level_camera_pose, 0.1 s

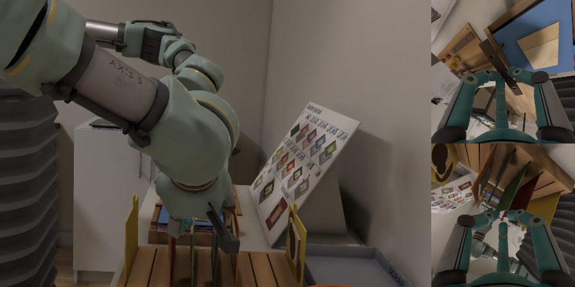R -19 221 652, -1 60 80, -100 2 -3, 17, tips 0 -17 146, 14 8 146, -14 8 146. L -29 266 987, -1 93 36, 2 36 -93, 12, tips 0 17 146, 7 -10 143, -7 -10 143. Base. Camera 1168, 1 18 98, 100 -6 0
R495555413499560580400502497017t500500500i500500500m500500500 L493567497499593536502536407012t500500500i500500500m500500500 B500500500

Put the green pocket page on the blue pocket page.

R495562413499560580400502497013t500503500i497498500m502498500 L493567497501594533502533406000t500491496i498507497m502508497
